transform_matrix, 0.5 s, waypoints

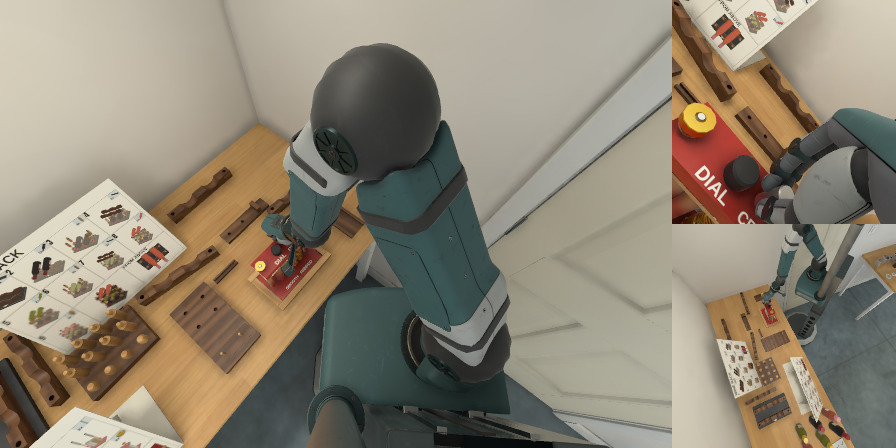R 306 334 207, 8 -5 -100, 51 86 0, 8, tips 17 34 124, 24 53 125, 10 59 125. Base. Head 4 64. Camera 2 178 929, 44 3 -90, 6 -100 0
matrix: -0.859 0.505 0.083 0.306 0.503 0.863 -0.051 0.334 -0.098 -0.002 -0.995 0.207; gripper: 0.008; thumb: 0.017 0.034 0.124; index: 0.024 0.053 0.125; middle: 0.010 0.059 0.125
base: 0.000 0.000 0.000
head: 0.065 1.110

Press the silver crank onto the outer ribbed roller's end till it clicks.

matrix: -0.877 0.467 0.113 0.306 0.463 0.884 -0.063 0.334 -0.129 -0.003 -0.992 0.207; gripper: 0.000; thumb: 0.016 0.052 0.118; index: 0.024 0.054 0.125; middle: 0.005 0.043 0.117
